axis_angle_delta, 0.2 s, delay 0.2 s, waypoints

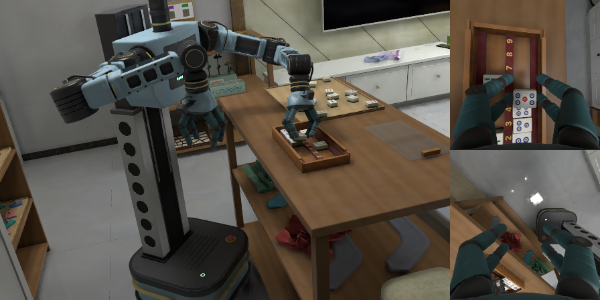R 373 -330 188, 0 0 -100, -100 -1 0, 56, tips 19 -36 131, 19 36 131, -19 36 131, -19 -36 131. L 518 11 70, 15 -43 -89, -76 -63 17, 33, tips 19 25 131, 19 -25 131, -19 -26 131, -19 26 131. Base. Camera 963 -1230 648, -46 78 -42, 88 46 -11

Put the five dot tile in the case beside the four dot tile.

right position: 0.0 0.1 0.0; rotation: -0.97 -0.26 -0.03 0.1; gripper: 5.5; thumb: 0.0 0.0 0.0; index: 0.0 -0.1 0.0; middle: 0.0 0.0 0.0; ring: 0.0 0.0 0.0
left position: 0.0 0.0 -2.6; rotation: 0.68 -0.14 -0.72 0.5; gripper: 3.4; thumb: 0.0 0.0 0.0; index: 0.0 0.0 0.0; middle: 0.0 1.3 -0.3; ring: 0.0 -1.3 -0.4
base: 0.0 0.0 0.0
